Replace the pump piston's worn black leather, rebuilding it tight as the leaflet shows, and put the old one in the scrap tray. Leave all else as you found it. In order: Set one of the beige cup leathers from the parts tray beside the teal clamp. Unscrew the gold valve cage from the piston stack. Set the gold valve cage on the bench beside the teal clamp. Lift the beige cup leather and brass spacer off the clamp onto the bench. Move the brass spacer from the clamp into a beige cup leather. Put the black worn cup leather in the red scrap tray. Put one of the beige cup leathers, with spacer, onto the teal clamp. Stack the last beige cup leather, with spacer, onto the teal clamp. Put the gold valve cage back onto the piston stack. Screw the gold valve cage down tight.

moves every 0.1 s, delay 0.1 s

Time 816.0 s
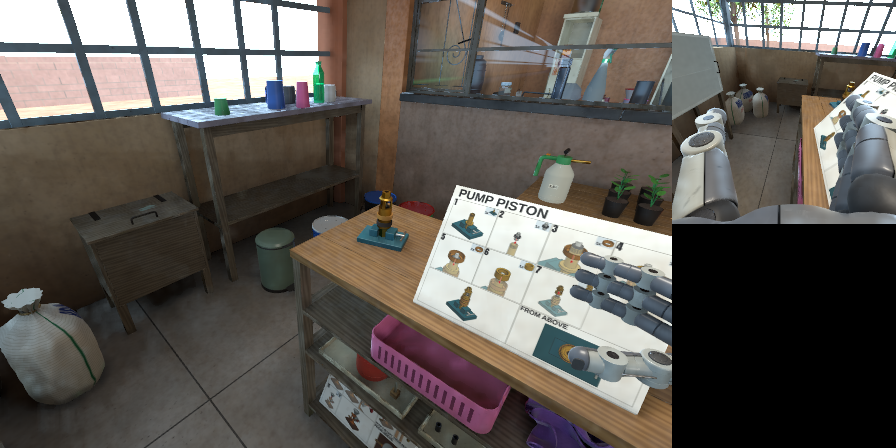C527 R584572327419507559559500581152t500408676i530590678m500590678r470590678e566532231 E544527

hold
R500499500
R500496500e500497500
R500493500e500493500
R500490500e500489500
R500487500e500486500
R500484500e500483500
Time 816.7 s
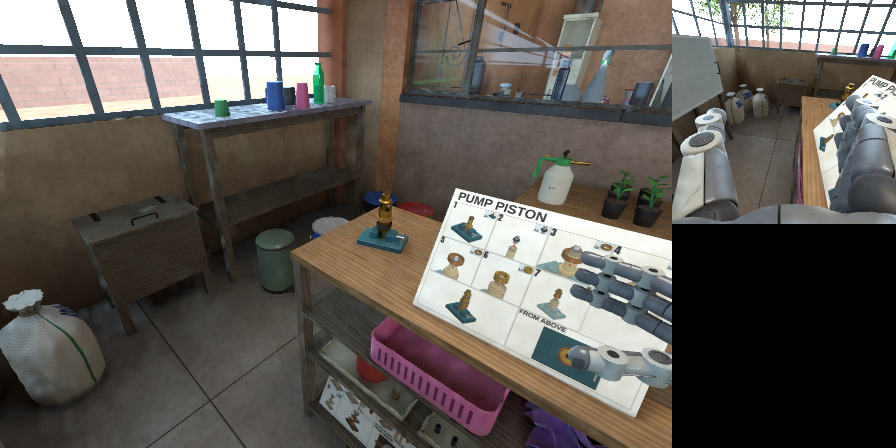C527 R584571328419507559559500581152t500408676i530590678m500590678r470590678e566532231 E544527

R500481500e500481500
R500478500e499480500
R500476500e498480499
R500476500e499480499
R500479500e500480500
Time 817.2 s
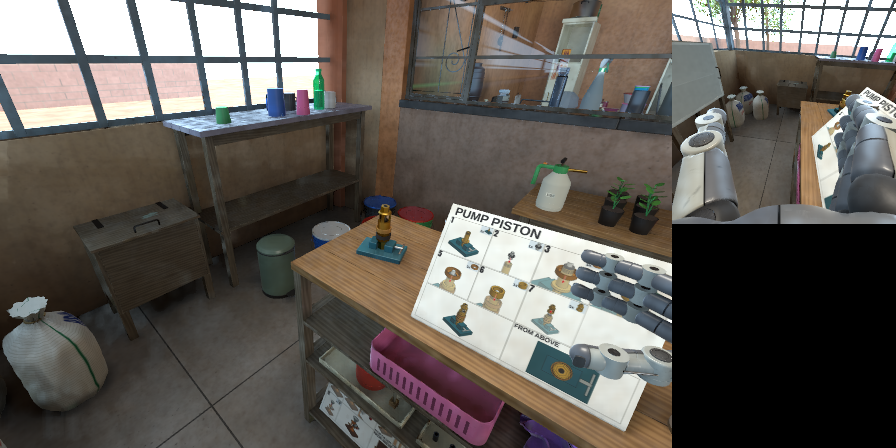C527 R584570328419507559559500581152t500408676i530590678m500590678r470590678e566532231 E544527

R500480500e500480500
R500480500e500480500
R500480499e500480500
R500480499e500480500
R500481500e500480500
